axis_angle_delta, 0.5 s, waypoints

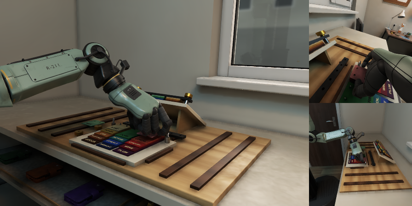R 496 -307 49, 36 -11 -93, -31 -95 -1, 29, tips 21 23 131, 22 89 131, 8 53 78, -14 50 69. Camera -167 -533 277, 93 31 -20, 32 -95 3

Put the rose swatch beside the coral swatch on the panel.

position: 0.0 0.0 -0.6; rotation: -0.96 -0.28 -0.01 0.7; gripper: 1.3; thumb: 0.1 0.2 -0.1; index: 0.0 -0.2 0.0; middle: 0.0 -0.1 0.1; ring: 0.0 0.0 0.0
